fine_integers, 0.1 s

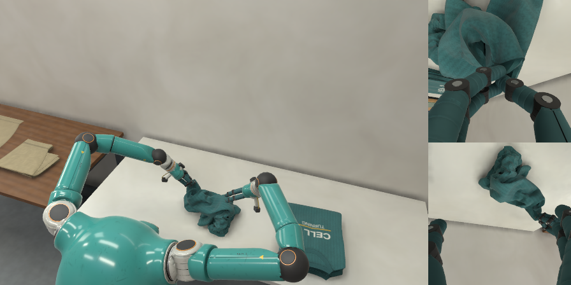R 412 -329 333, 44 36 -82, -52 85 9, 126, tips 0 -75 146, 12 74 147, -12 74 147. L 549 -39 197, 35 -51 -79, 83 56 1, 0, tips 0 4 145, 12 -1 147, -12 -3 146. Base. Camera -549 -499 1319, 76 24 -60, 32 -95 2
41173,-32856,33340,-6679,24852,3335,12610,0,-7490,14558,1152,7364,14674,-1151,7364,14674,54940,-3881,19674,11851,22299,-3995,0,0,393,14510,1152,-77,14704,-1151,-253,14629,0,0,0

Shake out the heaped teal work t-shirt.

41164,-32844,33381,-6680,24848,3321,12610,0,-7487,14560,1152,7360,14675,-1152,7360,14675,55088,-3195,23415,11522,21755,-4366,0,0,-2244,12759,1151,2192,13313,-1151,1880,13414,5,-14,0
